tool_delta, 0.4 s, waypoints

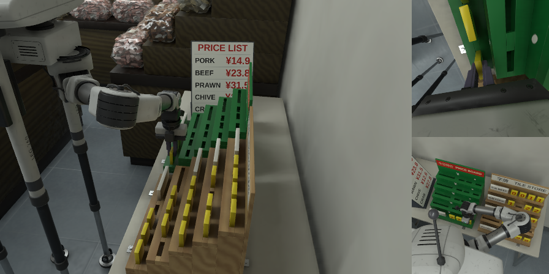R -108 710 994, 1 100 0, 99 -1 -11, 11. Base. Camera 783, 2 54 84, 100 -3 0

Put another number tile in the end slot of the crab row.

R500500508500500500489
